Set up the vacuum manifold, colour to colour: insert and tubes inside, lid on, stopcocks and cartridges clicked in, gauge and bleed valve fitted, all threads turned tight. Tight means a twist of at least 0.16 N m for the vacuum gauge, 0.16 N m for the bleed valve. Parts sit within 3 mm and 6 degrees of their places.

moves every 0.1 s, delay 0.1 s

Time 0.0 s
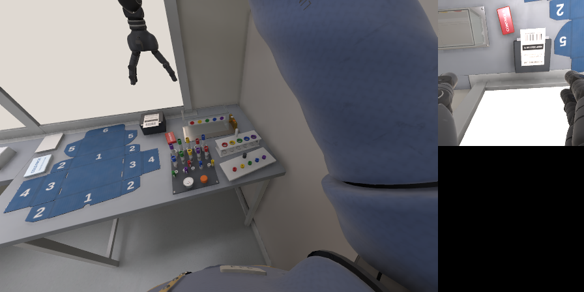C545 R428565424500600500401500488152t500408677i515590678m485590678e508473342

R500499498
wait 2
B500501500
R501499499 B500502500
R501499499 B500503499
R501499499 B500503499
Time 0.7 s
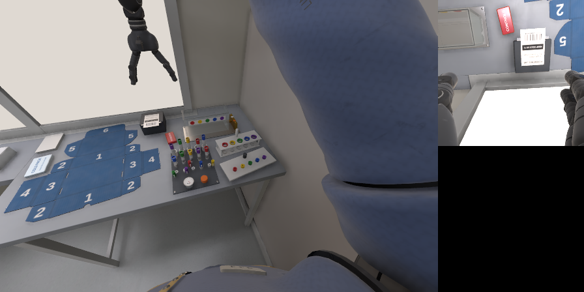C545 R429565424500600500401500488152t500408677i515590678m485590678e508473342

R502498499 B500503499
R503498498 B500504499
R503499498 B500504499
R502499498 B500505499
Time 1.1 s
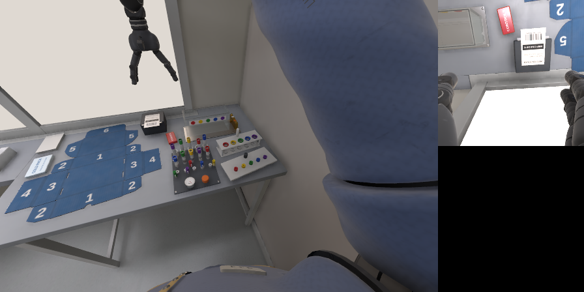C545 R430564424500600500401500488152t500408677i515590678m485590678e509472342

R503499499 B500505499
R504499499500499500500 B500506499
R504499499 B500507499
R504499499 B500507498
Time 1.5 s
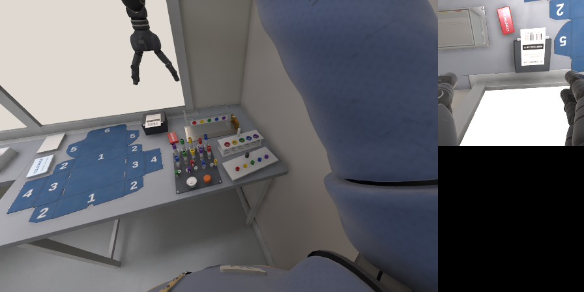C545 R431564424500600500401500487152t500408677i515590678m485590678e511472342

R504499499 B500507498
R506499499 B499508498
R506499499 B499509498
R505499499 B500509498
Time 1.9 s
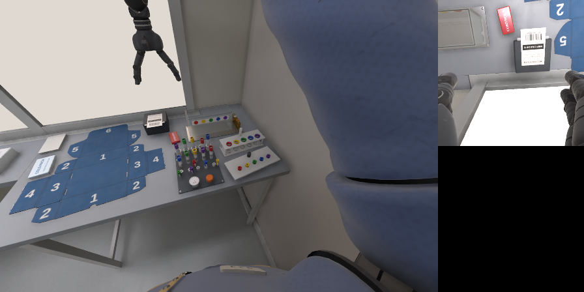C545 R434564424500600500401500487152t500408677i515590678m485590678e514471343

R505499499 B500510498
R506499500500499500500 B500510498
R506499499 B500510498
R507498499 B500511498
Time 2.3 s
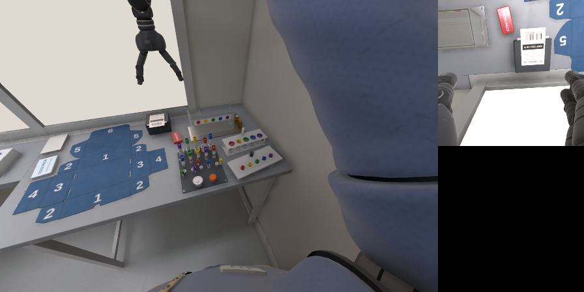C545 R436564425500600500401500486152t500408677i515590678m485590678e517471344

R507499499 B500512498
R507499499 B500512498
R506500499500499499500 B500512497
R508499499 B500512497
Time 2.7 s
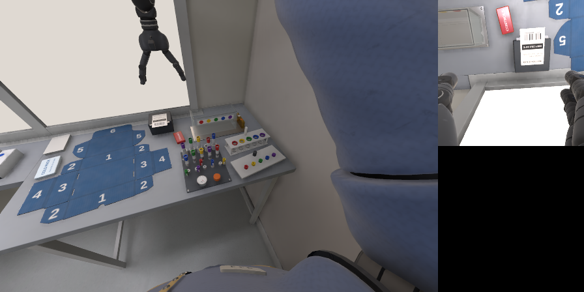C545 R440564425500600500401500486152t500408677i515590678m485590678e520470344

R508498499 B499513497
R509498500 B499514497
R508499499500499500500 B500514497
R508499499 B500514497
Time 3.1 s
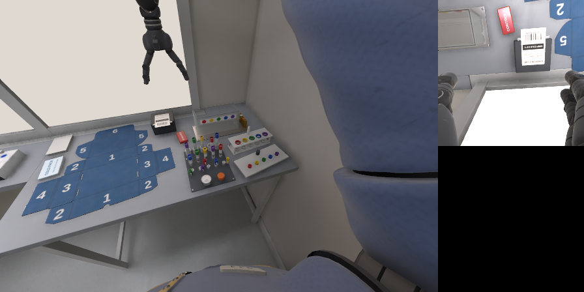C545 R443564425500600500401500485152t500408677i515590678m485590678e523469344

R509500500 B500514497
R509499500 B500515497
R509498499 B500515497
R508499499500499500500 B500515497
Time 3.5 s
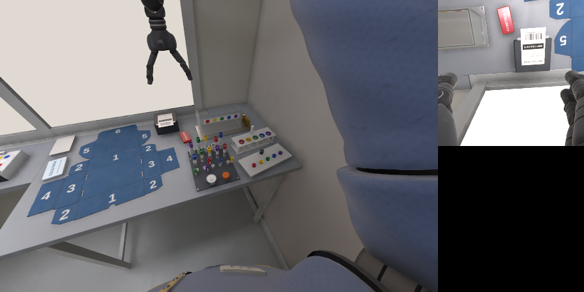C545 R447564426500600500401500484152t500408677i515590678m485590678e527468345

R509499500 B500516497
R510499501 B499516496
R510498500 B499516496
R510498499501499500500e505498500 B500516497
